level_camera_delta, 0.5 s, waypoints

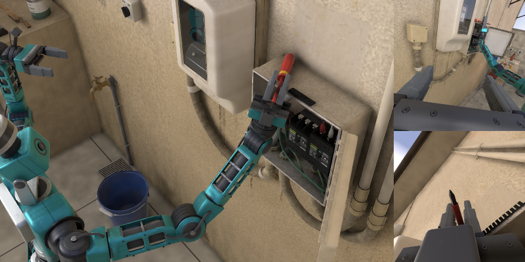R 157 728 901, 23 -97 5, 93 20 -30, 20. L -511 911 1263, 97 7 -25, -25 -4 -97, 94. Camera 2277, -4 70 71, 100 6 0

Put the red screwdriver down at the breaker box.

R475570475500500500500 L500500500
